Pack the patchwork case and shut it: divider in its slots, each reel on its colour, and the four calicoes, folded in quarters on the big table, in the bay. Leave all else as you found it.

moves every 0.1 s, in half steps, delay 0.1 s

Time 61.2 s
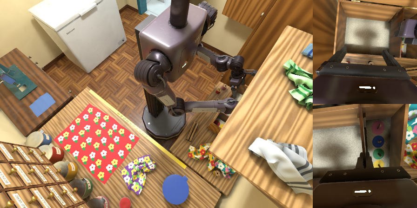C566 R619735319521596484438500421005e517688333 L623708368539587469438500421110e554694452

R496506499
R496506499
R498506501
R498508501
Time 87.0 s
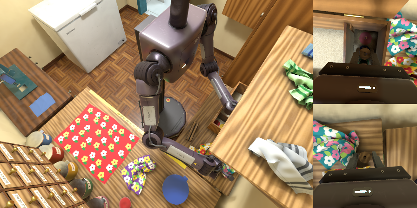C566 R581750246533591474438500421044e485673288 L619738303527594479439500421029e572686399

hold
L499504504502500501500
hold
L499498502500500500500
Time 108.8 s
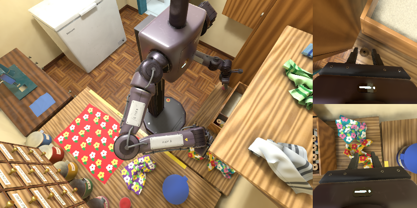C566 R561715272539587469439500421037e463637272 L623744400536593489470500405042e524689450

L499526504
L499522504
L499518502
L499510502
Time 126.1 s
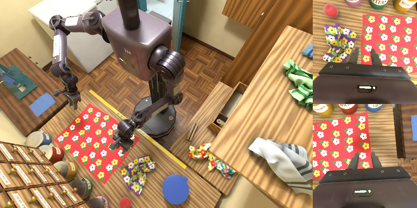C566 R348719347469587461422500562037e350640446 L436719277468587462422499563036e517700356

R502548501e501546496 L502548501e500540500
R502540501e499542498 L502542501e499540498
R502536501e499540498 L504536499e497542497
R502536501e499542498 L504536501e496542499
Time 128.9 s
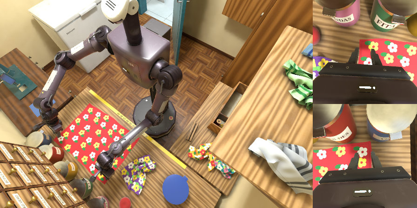C566 R313744305472588462419500559037e352666403 L406745241472588462419500559036e485710326

R480518474 L485518479
R488514482 L490516485
R493510490 L494510490
R495506495 L497504495
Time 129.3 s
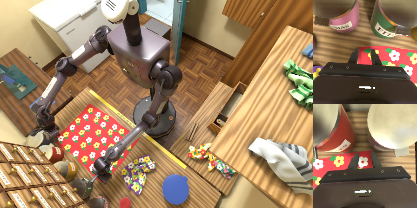C566 R308749299472588462419500559037e357667392 L402749235472588462419500559036e481706322

R500502500 L501502498
hold
hold
hold
hold
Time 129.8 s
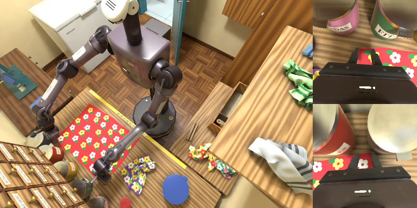C566 R306750298472588462419500559037e358667389 L402750234472588462419500559036e480705321

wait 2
R505498505
hold
R503496503
hold
R504498501 L502500501
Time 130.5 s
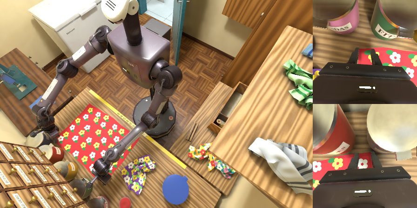C566 R307751298472588462420500559037e358668390 L402750234472588462419500559036e480705321

R506504502 L502504501
R506508502 L499510502
R506512502 L499514502501502498500
R506512502 L499512502
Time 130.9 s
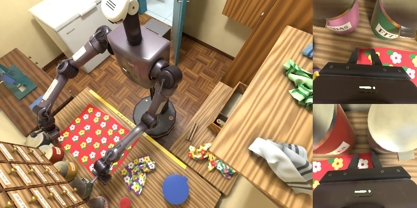C566 R307752298472588462420500559037e359668389 L401752234472588462419500559036e480705321

R506508500 L500508500
R506504502 L501506502
hold
hold
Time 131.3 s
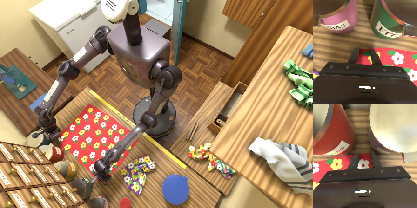C566 R307754297472588462419500559037e360669388 L401754234472589463420500560036e480705321

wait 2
R503498503 L502500501
L502502501
R503500503
hold
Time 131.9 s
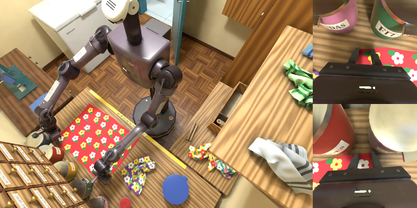C566 R307754297472588462419500559037e360669388 L401754234472588462420500560036e480705321

L502504501
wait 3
R506502502500500500490 L501504502500500500490
R508500500 L499504504
R511500497501500498490 L496504507500500500490
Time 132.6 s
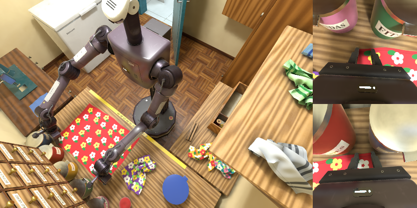C566 R307754297472588462420500559037e360669387 L401754235472588462420500560036e479705321

R511500497 L493504509500500500490
R514500496500500500500 L494506507500500500490
R511500497500500500490 L494506507500500500490
R511500497500500500490 L496506507500500500492
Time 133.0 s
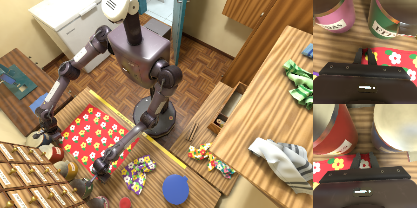C566 R309754296472588462420500560027e361669387 L399754236472588462420501560013e479705321

R514502496500500500490 L495506509502500501494
R511502497500500500490 L496504507
R508502500500500500492
R506502502500500500492
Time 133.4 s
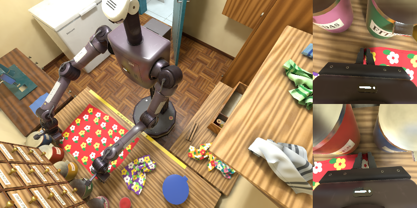C566 R310754295472588462420500560017e361670386 L398754237472588462420500560008e478705321

R504502501501500498492 L501506502
R504502501501498498495
hold
R503502503500500500500
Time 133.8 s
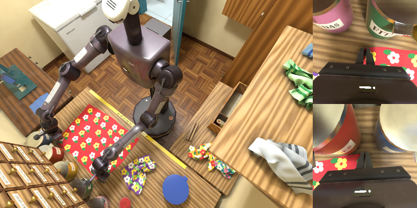C566 R310754295472588462419500559003e362669386 L398754237472588462420500560008e478705321

hold
hold
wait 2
R505494505 L503498505500500500500
R507486510498500499500 L506490510
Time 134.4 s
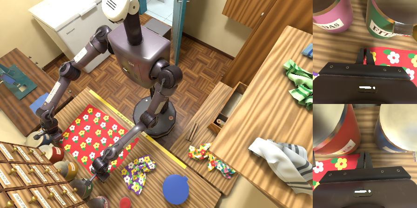C566 R310754295472588462420500560003e361670386 L398754237472588462420500560008e478705321

R510474515498500501500 L509478513498500501500
R514464518497500503500 L512464516
R517458521 L517460521498500501500
R518458524498500501500 L518458524497500503500
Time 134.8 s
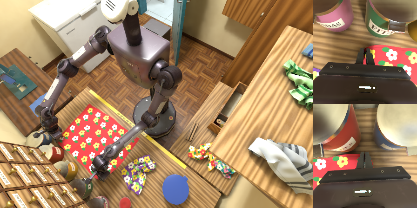C566 R311751297472588462420500559003e357669394 L399752238472588461420500560007e481707323

R520458524498500501500 L520462524
R520460526498500501500 L520464526498498501500
R521464529498500501500 L521466529498498501500
R523468529497500503500 L523466529498500501500
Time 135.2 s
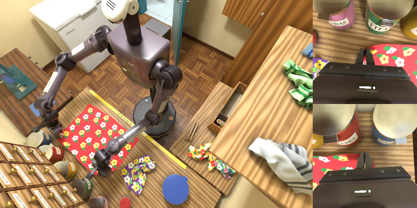C566 R316741303470586460420500560003e352667404 L403742244470586459419500559007e486710327

R525470530 L525468530498500501500
R526472532498500501500e490488535 L524472532497500503500
R526472534498500501500 L524474534
R526474534498500501500 L526476534498500501500
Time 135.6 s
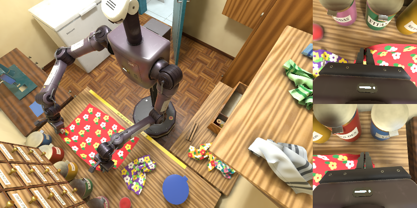C566 R321735309469585458420500560003e349665414 L408735251469585457419500559007e492713330

R528478535498500501500 L528480535
R527480537498500501500 L527482537499500502500
R527482537498500501500 L527484537497500503500
R529486537498500501500 L529486537
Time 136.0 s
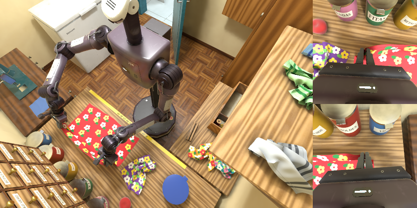C566 R326730317467584456420500560003e348664423 L413730259468584456419500559007e499716334

R530490540498500501500 L529488537498500501500
R531490538498500501500 L528490539
R529492537498500501500 L530494540498500501500
R528496539497500503500 L530498540
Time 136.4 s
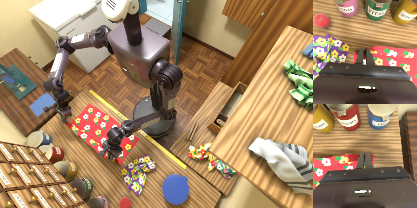C566 R332727326467582454420501560003e348662433 L419727268467583454419500559007e509717336

R530498540 L529500537499500502500
R530502540499500502500 L528502539498500501500
R529504537498500501500 L530506540498500501500
R531508538498500501500 L531508538497500503500
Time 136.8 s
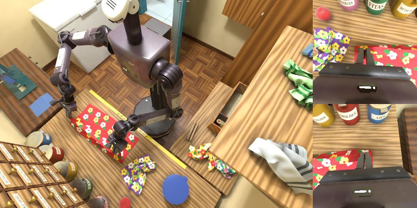C566 R338727335465581453420500560003e349661442 L425727276466581453419501559007e520716338

R529508537 L529510537
R529512537498498501500 L529512537498500501500
R527514537497498503500 L527516537498500501500
R525516536497500503500 L526518534498500501500
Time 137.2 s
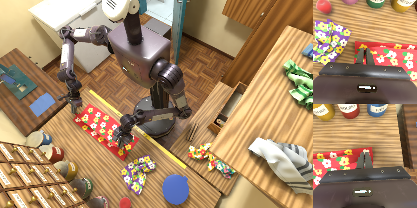C566 R343729342464580452420500560003e351659450 L430729284465580451419500559007e533712337

R526520534 L526520534
R526522534498500501500 L526522534499500502500
R523522529 L520522531497500503500
R518518524498500501500 L518518526
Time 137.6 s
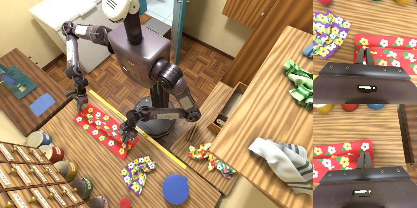C566 R350734351463578450420500559003e354656457 L437734292464579450419500559007e544705330

R512514516 L514514516
R509510511499500502500 L509510513
hold
hold
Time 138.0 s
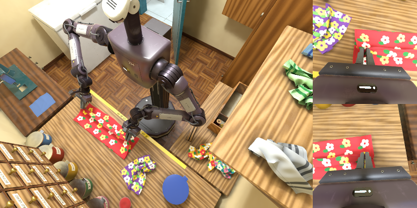C566 R352737354462577449420500559003e355655460 L439738296463578449419500559007e548698321

hold
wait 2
L501500502
R502500499
L501500502
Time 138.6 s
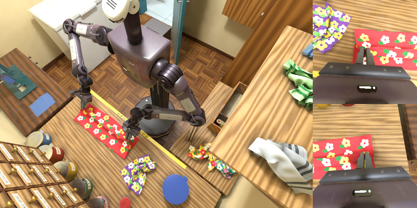C566 R352738355462577449420500559003e355655460 L439738297463578449419500559007e548698321

hold
hold
hold
hold
R503500503496500501500 L502500507497500503500
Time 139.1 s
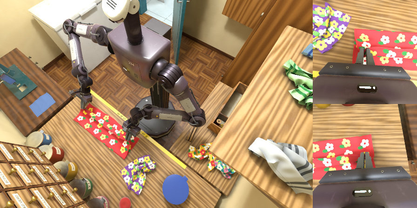C566 R352738354462577449420500559003e355656460 L439738297463578449419500559007e548698320

R506504508493500504500 L504504509494500507500
R511508512492500508500 L505506512492502508500
R515510515489500509500 L513510514489500509500
R515512519485500510500 L521514514485500510500
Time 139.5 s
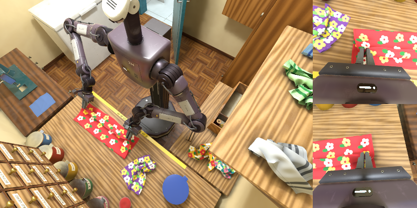C566 R354739356459573445420500559003e356655462 L440739298459573446420499560007e546692311

R516516523484500512500 L522516517485500510500
R516516523484500512500 L519518520485498510500e494530527
R513516520482500512500 L517520519484498512500e507532541
R510518515482500514500e499538483 L515520515482500512500e513526541
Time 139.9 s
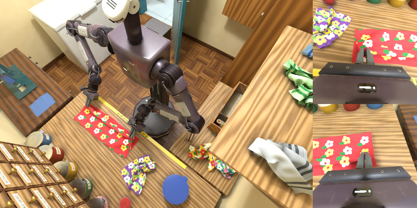C566 R357743361454563437419501559003e358658464 L444743302453562437420500560007e543694310

R509520511484500514500 L510520509482500512500e514520539
R507520506485502510500 L507522506487500511500e511516534
R506520508487502509500 L507520506489500509500e507512527
R505514505492500508500 L506516508492500506500e504510522
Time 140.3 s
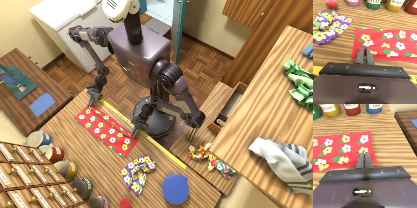C566 R359748363449551430419501559003e358666460 L446748304449551431420500560007e546699319

R503508505495500505500 L505510505495500505500e503508518
R503504503 L503506503
R502500501
hold
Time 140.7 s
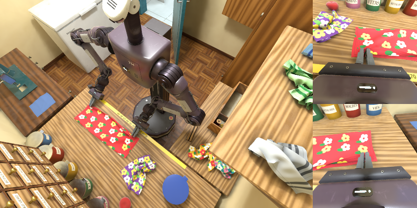C566 R359750364448547429419500559003e359671459 L446750305447547429420500560007e546700322

hold
hold
hold
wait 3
R502498501499500502507
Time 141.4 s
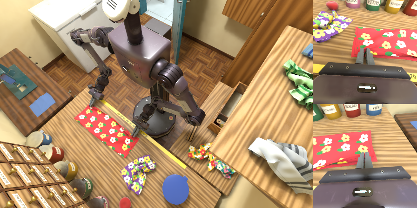C566 R359750364448547429419500559003e359671459 L446750305447547429420500560007e546700322

R499498504 L506498500500500500506
R496500507500500500525 L509498496500500500521e510496507
R493500510 L514500496e516494511
R493498510500500500524 L516500496500500500529e516492509
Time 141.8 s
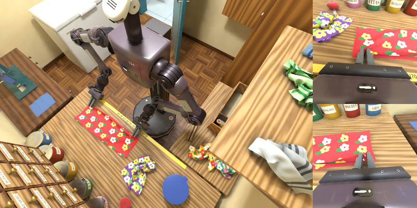C566 R358750365448547429419500559020e359670459 L447750304447547429420500560007e548700323

R495498509 L512498495e512494508
R498496508 L509498496e510496509
R502490509502500499500 L510492503502500499500e510496509
R506482510505500497503 L510482509505500497503e512494510
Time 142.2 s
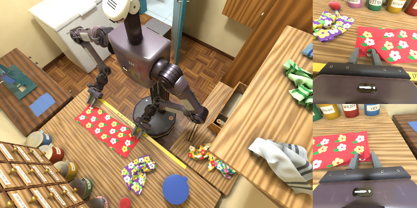C566 R357750367448547429419500559036e359668460 L449750303448547429420500560036e551698325

R511472513508500494500 L513472512508500494500e517490513
R515466515510500493500 L520466510510500493500e523484513
R520466504513500491500 L525464501511504491500
R526466491516500488500 L527466487512508489500
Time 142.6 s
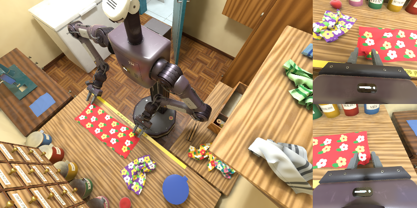C566 R359744369450554432420500559039e359661464 L453744306450555433420500560039e555696327

R530466475518500486500 L530470469512510489500
R533470466518500486503 L532472459512512489500
R533476466516500488500 L532478461511512491500
R529480473513500489500 L528482468508510492500
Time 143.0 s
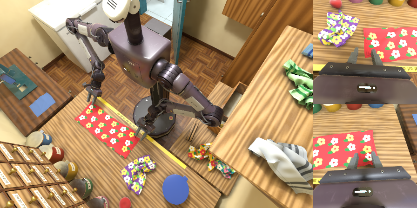C566 R365737363456567441420500560039e358655466 L459737298450564442425502566039e563677315

R525482476513498489500 L524484474507508491500
R522484479513498491500 L521484477506508493500
R519488483510500493500 L521488479508508494500
R519490483510500493500 L519488478508508494500
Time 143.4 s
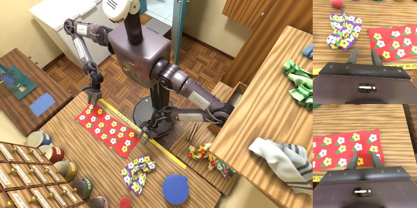C566 R370733357461575447419500559042e356656462 L464734292450570449430502571039e565651306

R519488483513500491500 L519486476508508494500
R520486481513500489500e474532407 L524486475508508492500
R521486479513500489500e477522396 L526486474508508492500
R495502509497500503503e507496527 L502498501500500500500
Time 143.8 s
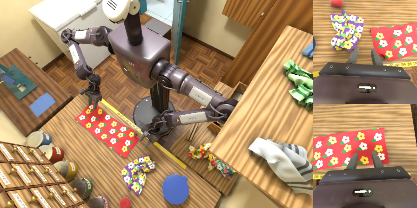C566 R374729352467582453419501559042e351663447 L466732288450574454433501574039e565636305

hold
hold
hold
hold
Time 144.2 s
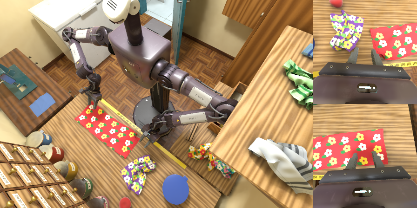C566 R373730353464580451419500559045e352662451 L466732288450574454433501574039e564636305

L501504502500500500500
R501502504 L501510502
L499516504
L501516504
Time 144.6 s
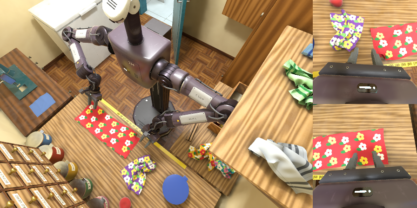C566 R373730353465580451419501559045e352662451 L466733288450574454433501574039e565637305

hold
hold
hold
hold
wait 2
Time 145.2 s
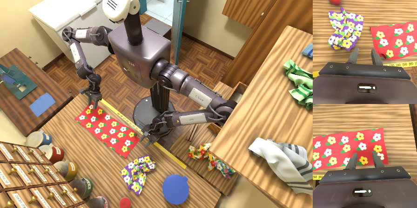C566 R373731354465580451419500559045e352662451 L466735289450574454433500574039e565640305

Le509508507
hold
L499498502
Le505510505
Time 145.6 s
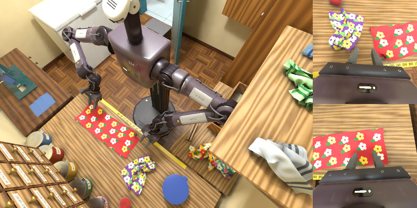C566 R373731354465580451419500559045e352662451 L466735289450574454433501574039e566641306

hold
hold
Le505508505
hold
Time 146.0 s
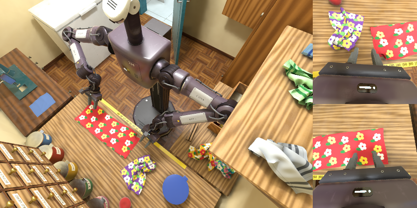C566 R373731354465580451419500559045e352662451 L466735289450574454433501574039e566642307

hold
Re502500499 Le505506505
hold
hold
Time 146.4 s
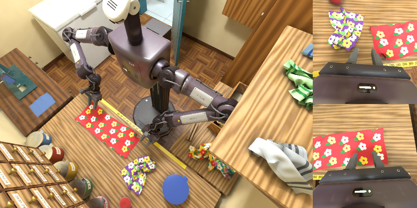C566 R373731354465580451419500559045e352663451 L466735289450574454433501574039e567643308

Re502500499 Le505508505
hold
hold
Re499500502 Le505508505
